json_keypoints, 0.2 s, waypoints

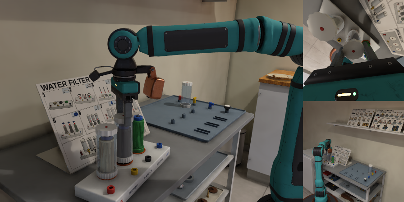R 500 322 182, 0 0 -100, 86 -50 0, 57. Camera 10 891 461, 54 -79 -28, -82 -57 4
{"arm": {"points": [500.4, 321.9, 301.6, 466.9, 340.9, 181.6, 533.6, 302.2, 181.6]}}

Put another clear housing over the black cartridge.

{"arm": {"points": [500.8, 321.7, 300.3, 466.2, 351.2, 180.3, 534.8, 291.4, 180.3]}}
